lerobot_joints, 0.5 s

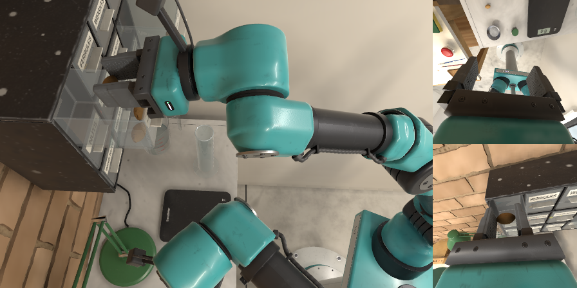R joints -39 42 36 -38 39 -160, 762 50 656, 92 34 -21, 34 -94 -1, 36. L joints -21 20 82 -19 85 24, 581 210 353, 0 0 -100, 0 -100 0, 94. Camera 536 239 975, 17 -43 -89, -92 -38 1
{"right_j1.pos": -38.7, "right_j2.pos": 41.6, "right_j3.pos": 36.0, "right_j4.pos": -37.8, "right_j5.pos": 38.5, "right_j6.pos": -160.1, "right_grip.pos": 38, "left_j1.pos": -21.4, "left_j2.pos": 20.3, "left_j3.pos": 82.2, "left_j4.pos": -18.7, "left_j5.pos": 85.4, "left_j6.pos": 24.2, "left_grip.pos": 100}

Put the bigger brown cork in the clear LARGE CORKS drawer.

{"right_j1.pos": -38.3, "right_j2.pos": 42.5, "right_j3.pos": 35.6, "right_j4.pos": -37.8, "right_j5.pos": 37.9, "right_j6.pos": -160.0, "right_grip.pos": 27, "left_j1.pos": -21.4, "left_j2.pos": 20.3, "left_j3.pos": 82.1, "left_j4.pos": -18.7, "left_j5.pos": 85.4, "left_j6.pos": 24.2, "left_grip.pos": 100}
